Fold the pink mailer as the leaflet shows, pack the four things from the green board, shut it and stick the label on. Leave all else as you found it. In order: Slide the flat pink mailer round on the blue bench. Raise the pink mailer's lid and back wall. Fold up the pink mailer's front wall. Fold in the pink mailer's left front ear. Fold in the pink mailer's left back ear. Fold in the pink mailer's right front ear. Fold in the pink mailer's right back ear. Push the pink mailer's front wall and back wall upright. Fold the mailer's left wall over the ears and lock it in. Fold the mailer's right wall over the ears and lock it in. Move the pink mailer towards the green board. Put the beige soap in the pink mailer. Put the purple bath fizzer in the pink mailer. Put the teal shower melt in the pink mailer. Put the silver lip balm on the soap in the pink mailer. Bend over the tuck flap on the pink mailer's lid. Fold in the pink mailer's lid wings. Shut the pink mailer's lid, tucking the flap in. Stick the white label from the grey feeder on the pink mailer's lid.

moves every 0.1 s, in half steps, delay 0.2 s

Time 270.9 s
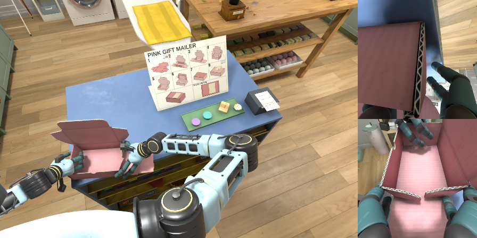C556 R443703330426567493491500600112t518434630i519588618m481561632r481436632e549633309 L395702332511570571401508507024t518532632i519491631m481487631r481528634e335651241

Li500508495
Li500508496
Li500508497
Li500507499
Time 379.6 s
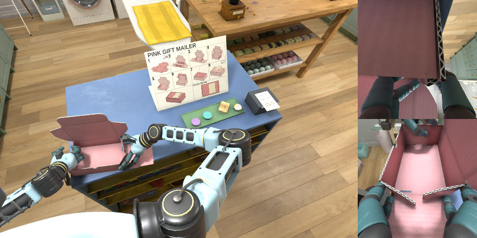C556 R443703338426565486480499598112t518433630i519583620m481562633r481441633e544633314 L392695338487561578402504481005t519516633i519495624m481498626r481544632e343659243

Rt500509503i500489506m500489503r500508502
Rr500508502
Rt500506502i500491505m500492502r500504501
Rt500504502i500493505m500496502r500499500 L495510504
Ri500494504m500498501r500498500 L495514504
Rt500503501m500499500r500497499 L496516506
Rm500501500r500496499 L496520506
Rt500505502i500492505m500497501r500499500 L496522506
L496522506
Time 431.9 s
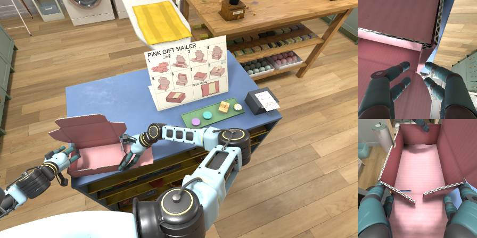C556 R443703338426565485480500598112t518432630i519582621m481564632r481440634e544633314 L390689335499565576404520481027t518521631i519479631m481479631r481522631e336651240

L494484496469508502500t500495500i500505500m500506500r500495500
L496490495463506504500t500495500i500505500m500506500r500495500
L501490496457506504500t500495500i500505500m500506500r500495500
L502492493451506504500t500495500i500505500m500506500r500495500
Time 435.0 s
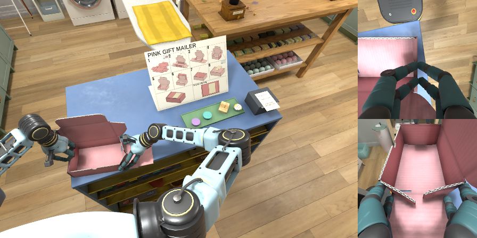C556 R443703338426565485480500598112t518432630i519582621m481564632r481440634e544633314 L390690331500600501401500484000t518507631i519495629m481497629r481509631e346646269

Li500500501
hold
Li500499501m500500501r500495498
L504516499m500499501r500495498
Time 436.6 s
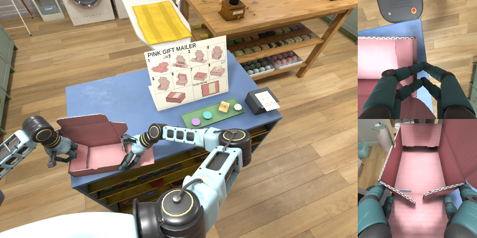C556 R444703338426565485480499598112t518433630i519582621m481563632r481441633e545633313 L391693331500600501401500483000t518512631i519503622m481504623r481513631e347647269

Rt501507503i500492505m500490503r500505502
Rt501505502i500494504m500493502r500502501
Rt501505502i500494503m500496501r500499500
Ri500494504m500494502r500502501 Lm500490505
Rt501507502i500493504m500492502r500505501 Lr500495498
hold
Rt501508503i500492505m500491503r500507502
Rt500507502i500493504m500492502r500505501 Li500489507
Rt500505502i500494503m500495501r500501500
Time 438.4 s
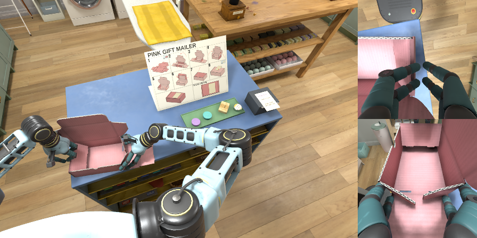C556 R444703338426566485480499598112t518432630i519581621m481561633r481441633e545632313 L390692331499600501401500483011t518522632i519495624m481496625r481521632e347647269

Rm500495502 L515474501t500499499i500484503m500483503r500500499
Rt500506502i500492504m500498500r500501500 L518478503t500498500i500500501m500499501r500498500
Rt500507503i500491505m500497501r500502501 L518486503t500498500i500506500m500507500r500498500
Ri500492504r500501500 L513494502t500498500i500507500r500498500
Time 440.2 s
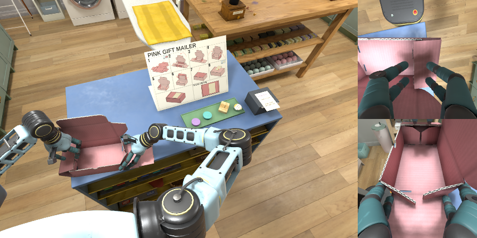C556 R444703338426565485480499598112t518433630i519581622m481562633r481440633e545633313 L394686331500600501401500484034t518525631i519475631m481475631r481525631e348646272

Rt501504501i500495502m500501499r500497499 L496500499501500497500
Ri500496502m500502500 L482498495503500484500
Ri500497502r500496499 L464498493505500469500
Rt500503501 L450498489507500456500
Rt500505502i500494504m500499500r500499500 L446500488509500451500
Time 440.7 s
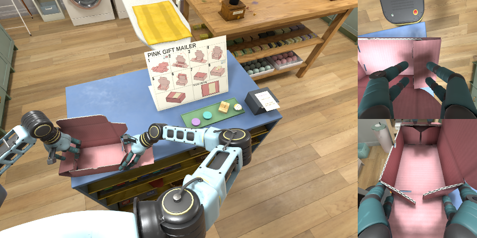C556 R444703338426565485480499598112t518433630i519581621m481562632r481440633e545633313 L394686331501600501401502484034t518525631i519475631m481475631r481525631e347646271

Rt500508503i500489506m500494501r500504501 L446506488510498448500
Rt500510503i500487507m500491502r500508502 L451512491510498446500
Rm500490503 L455518492510498446500
Rt500509503i500489505m500493502r500505501 L461524492510500446500
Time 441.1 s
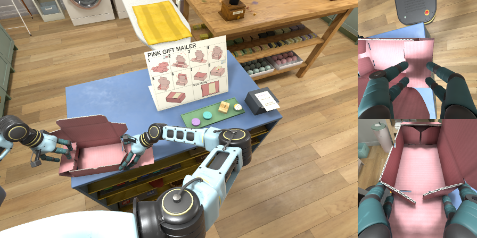C556 R444703338426565485480499598112t518433630i519581622m481562633r481440633e545633313 L387686330525597505405526484034t518525631i519475631m481475631r481525631e340647260

Rt500506502i500492504m500496501r500502500 L469528495510500448500
Rt500505502i500493504m500498501r500499500 L478532497510500448500
Rt500504502i500495504m500499501r500498500 L491532499509500451500
Rt501503501i500495503r500497499 L506530500508500460500
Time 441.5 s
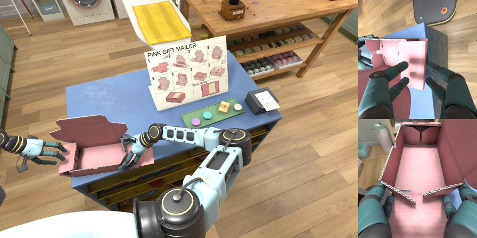C556 R444703338426565485480499598112t518434630i519581622m481562632r481441633e545633313 L381689328552585509416552486034t518525631i519475631m481475631r481525631e336648249

Ri500496502m500501499 L522520503504500480500
Rt500507502i500491504m500496501r500502500 L533508506499500503500
Rt500511504i500486507m500490503r500509503 L538498507495500525500
Rt500509503i500489506m500493502r500505502 L540492506492500540500
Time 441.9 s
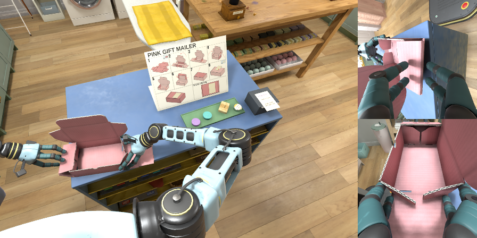C556 R444703338426565485480499598112t518433630i519581622m481562633r481440633e545633313 L382693329570571513430571489034t518525631i519475631m481475631r481525631e338652246

Rt500506503i500492505m500496502r500502501 L538490507493500549500
Rt500505502i500494504m500498501r500499500 L535492505492498551500
Rt500504501i500495503m500499500r500498499 L532494506492498551500
Ri500495503 L531496505492498551500
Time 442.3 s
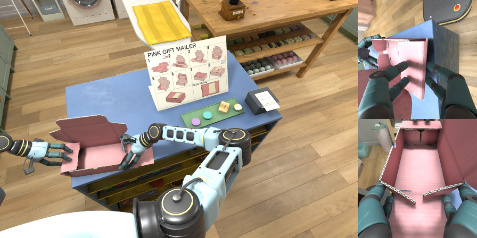C556 R444703338426565485480499598112t518433630i519581622m481562633r481441633e545633313 L387693329557581510420558487034t518525631i519475631m481475631r481525631e339651250

Rt501505502i500494504r500499500 L527500506492500553500r500500499
Rt501504502i500495503 L527502504492500553500t500500501
Rm500501500r500497499 L525506505490500554500
Rt500506502i500493504m500499501r500499500 L522510503492500551500t501499501
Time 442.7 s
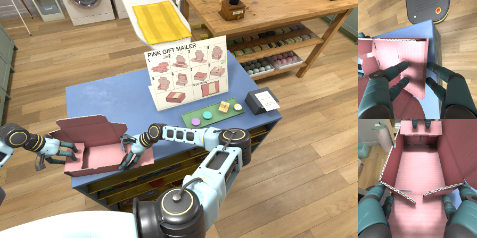C556 R444703338426565485480499598112t518433630i519582622m481562632r481440633e545633313 L391693330533594506407533484034t518525631i519475631m481475631r481526631e341650258

Rt500509503i500488506m500493502r500505501 L516516503492500540500r500499500
L511524501496500527500
Rt500510504i500486507m500490503r500507502 L506532500t500499499
Rt500508503i500489506m500494502r500503501 L502540499498500507500r500498500
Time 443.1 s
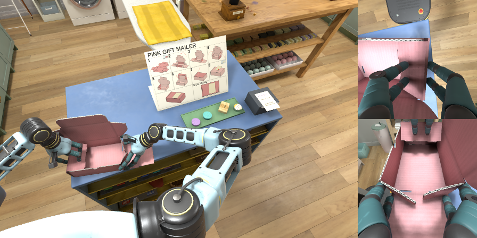C556 R444703338426565485480499598112t518433630i519581622m481562633r481441633e545633313 L394694331504600501402504483034t519526632i519476631m481475631r481526631e348649269

Rt500506502i500492504m500496501r500500501 L502542499
Ri500493504m500498501r500499500 L499542498i500498500
Rt500505501i500494503m500499500r500498499 L499532498
Rt500506503i500492505m500497501r500501500
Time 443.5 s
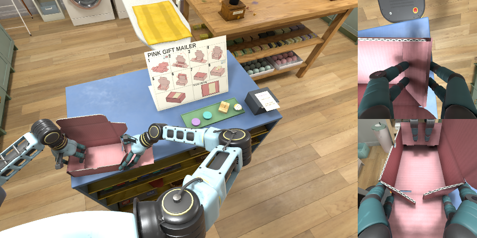C556 R444703338426565485480499598112t518433630i519581622m481562633r481440633e545633313 L394699331499600501402499483033t519525631i519476631m481475631r481525631e350650269

Rt500510503i500487506m500491502r500506501 Lr500500501
Rt500508503i500489506m500494502r500503501 Li500498501m500498501
Li500498501
Rt500506502i500491505m500497501r500500501
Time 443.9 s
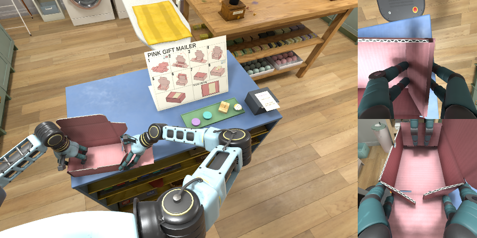C556 R444703338426565485480499598112t518433630i519581622m481562633r481441633e545633313 L395702331499600501401500483033t519525631i519476631m481476630r481525631e350651269

Rt500504502i500493504m500499501r500498500 Lt500495501i500505501r500493500
Ri500494504m501500500r500497499 L497504499t500489501i500512500m500498501r500487500
Rt500505502i500492504m500498500r500499499 L495504497t500496501i500513500r500493500
Rt500508502i500490505m500495501r500502500 L495504497t500491496i500517494m500516495r500484494
Rt500506502i500491505m500497501r501500500 L493506498t500481490i500533483m500533485r500469483
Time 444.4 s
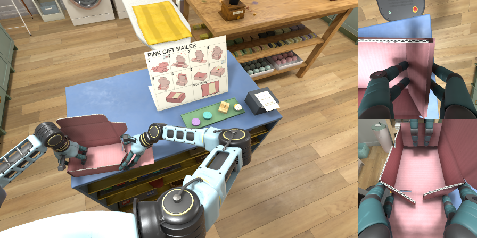C556 R444703338426565485480499598112t518432630i519581621m481562633r481440633e545633313 L394702331499600501402500483031t519522632i519476632m481476631r481523632e350651269

Rt500505502i500493504m500499501r500499500 Lt500472485i500543472m500542475r500459473
Rt501507503i500492505m500497502r500501501 L495500497t500477488i500530480m500530482r500464476
Rt501509503i500489506m500494502r500505501 L497498499t500478489i500524485m500525485r500465477
Rr500504501 L495498497
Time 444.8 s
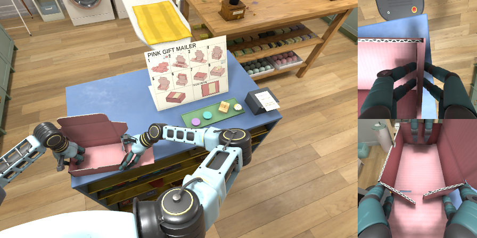C556 R444703338426565485480499598112t518432630i519581621m481562632r481440633e545633313 L393703331499600500402499482003t519513628i519493626m481493625r481512628e349651268

Rt500508503i500490506m500495501r500503501 L493500498
Ri500489506m500494502r500503501 L495502497i500526483
Rt500506502i500491505m500496501r500501500 L495504497
Rt500507502i500490505 L495504497m500527483
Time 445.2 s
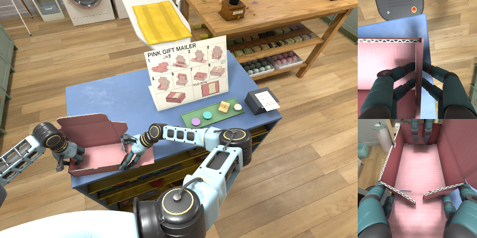C556 R444703338426565485480499598112t518433630i519582621m481562633r481441633e545633313 L392703331499600501402499483003t519511628i519492627m481492627r481511628e349651268

L496508499
Rt500508503i500489506m500494502r500503502 L497510499
Rt500506503i500491505m500496501r500501501 L497512499
Rt500505502i500493504m500498501r500499500
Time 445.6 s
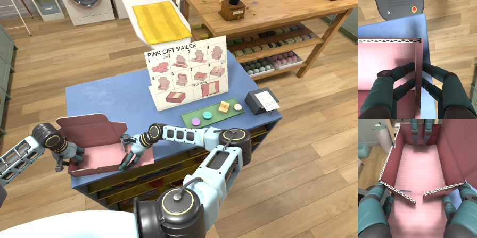C556 R444703338426565485480499598112t518433630i519581621m481562633r481440633e545633313 L392703331500600501402500483003t519511628i519492627m481492627r481510628e349651267

Rt500504501i500494503m500499500r500497499
Rr500498499
Ri500493504
Rt500506502i500490505m500496501r500501500
Rt500505502i500493504m500498501r500499500 Lt500485492i500521488m500521488r500473484
Rt500504502m500500501r500497500 Lt500495498i500507497m500508497r500490496
Ri500494503r500497499 L497512499t500501500i500499500m500499500r500501500
Rt500503502i500495504m500501500r500496499 Lt500503500i500497500m500497500r500503500
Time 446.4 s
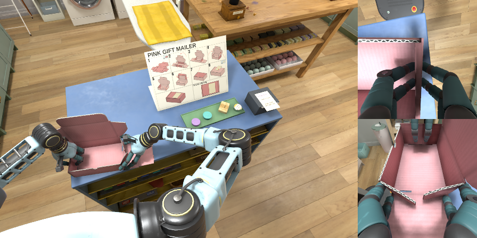C556 R444703338426565485480499598112t518433630i519582621m481562632r481440633e544633313 L392703331499600501402500483003t519511628i519492627m481492627r481511629e349651268

Rt500505502i500493504m500499500r500498499 Lt500505500i500495500m500495500r500505500
Rt500508503i500489506m500495501r500503501 Lt500511502i500488502m500488502r500511501
Rt500507502i500491505m500497501r500501500 Lt500511503i500484503m500485504r500512502
Rt500505502i500493504m500499500r500499500 Li500484504m500484505r500509502
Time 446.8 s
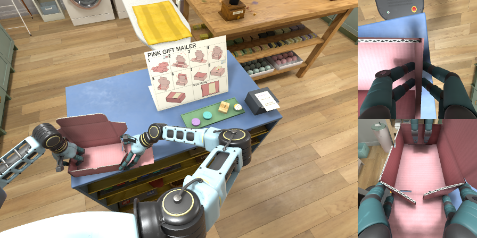C556 R444703338426565485480499598112t518432630i519582621m481562633r481440633e545633313 L392704331499600501401500483011t519515628i519488627m481488627r481514629e349651267

Ri500494503r500498499 Li500493502m500492502
Ri500493504r500499500 Li500499501m500496502
Lm500500501
Ri500494503m501500500r500498499 L498498501506500500500t499496500m500509500r500496500
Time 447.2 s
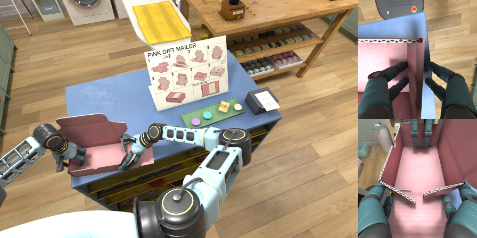C556 R444703338426565485480499598112t518432630i519581621m481562632r481440633e545633313 L392704331500600500401500483035t519524631i519473631m481473631r481524631e349651267

Rt500504501i500495503m500501500r500497499 L499492503520500504500i500499500m500506499
Rr500496499 L499486504535500505500i500499500m500502499r500496500e472496471
Rm500502500 L500480506545500508500t500496500i500499500r500496500
Ri500494504m500501500r500497499 L500478506549500507500t501500500i500502500m500503499r500499500
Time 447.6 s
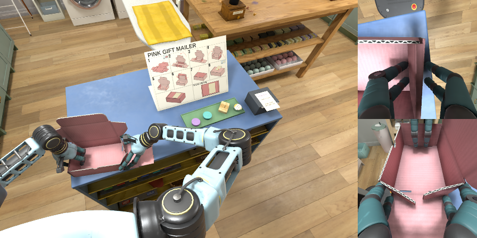C556 R444703338426565485480499598112t518432630i519582621m481562632r481440633e545633313 L392704331499600505401500483031t518521631i519474631m481476632r481522631e348651267

Rt501508503i500489506m500494502r500503501 L501478504551500507500t500492498i500516496m500517495r500487496
Rt501511504i500484508m500488503r500509502 L499478504551500508500t500483493i500531488m500531487r500473487
Rt500513504i500482508m500486503r500511502 L499480504553500508500t500475487i500542477m500541476r500462476
Rt500509503i500486507m500491502r500506501 L501478504554500510500t500482490i500530483m500532481r500470481
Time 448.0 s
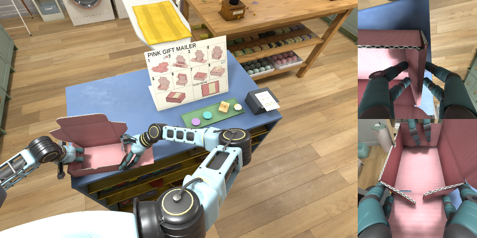C556 R444703338426565485480499598112t518433630i519582621m481562633r481441633e545633313 L392701333494594533402500482013t519513629i519484629m481486629r481512628e342651259

Ri500487507m500492502r500504501 L503478503553502508500t500491496i500514493m500519490r500482490
Rt501507502i500489506m500495501r500500501 L503478503556502509500t500497500i500506498m500513494r500489495
Rt501506503i500490506m500498501r500497500 L502478506556500509500
Rt501505502i500490506m500499501r500496499 L502478506558500508500t500497500i500505499m500514492r500490494
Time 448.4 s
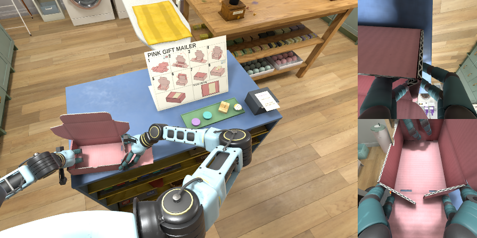C556 R444703338425564486481499598112t517433630i519583620m481562632r481442633e545633313 L392698334490582556402499483004t519510626i519491626m481488629r481509628e340652252

Rt501504502i500491505m500501500r500495498 L501480504558500508500t500497500i500504499m500513492r500491495
Rt501507502i500486508m500496501r500498499 L501482504551500507500t500498500i500503500r500493496
Rt501510503i500480510m500489503r500503501 L501486502537500505500i500502500m500513493r500495497
Rt501511504i500479511m500488503r500505501 Lt499498500
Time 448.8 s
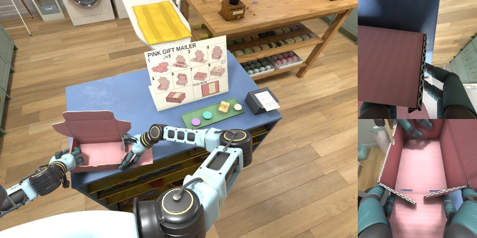C556 R444703338424564487482499598112t518433630i519585620m481562633r481442634e545633313 L392695335486566574402499483005t519511627i519490626m481486630r481508627e339653248

Rr500504501 L501494502t499498500i500501500m500513493r500496498
Rt501509503i500485508m500492502r500502500
Rt501507503i500488507m500495502r500499500 Lm500512493r500497498
Rt501508503i500487508m500494502r500501500 Li500500501
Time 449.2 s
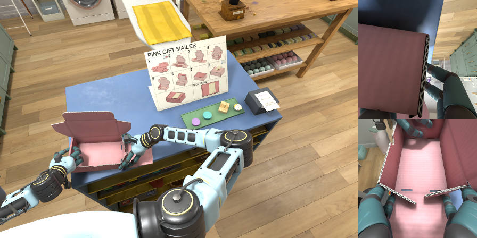C556 R444702338424564488483498598112t517433630i519585620m481562632r481443634e546633312 L392694335486559580402501482006t519512628i519490627m481487630r481508627e339654245

Rt501509503i500485508m500492502r500503500 L499500503t499498500m500511494
Ri500485508m500493502r500502500 L498508501505502503500t499493499i500505499m500516492r500492497
Rt501508503i500486508m500493502r500501500 L498516501501502502500
Rt501506502i500487507m500495502r500499500 L497522499498502501500i500504499m500515493r500493498
Rt501505502i500489506m500497501r500497499 L497524499498500501500t500497500i501500500m500511495r500497499
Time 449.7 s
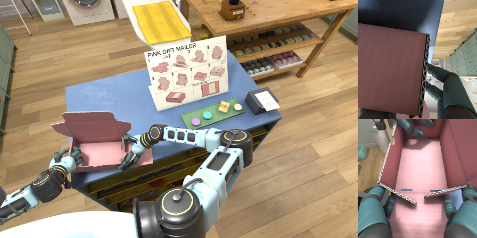C556 R444702338424564487482498598112t517433631i519585619m481563632r481444634e545633313 L392694335486559579402501482006t519512628i519491627m481487629r481508627e339654245

Rt501504502i500491506m500498501r500495499 L499526498496500501500t500500501i500497501m500507497r500500501
Rt501504501i500493504m500499500 L499524498496500501500t500501501i500495502m500505498r500502501
Rt500505502i500492505m500498501r500496499 Lt499502501i500494502m500502499r500503501
Rt500504502i500493505m500499501r500495499 Lt499502501i500495502m501500500r500504501
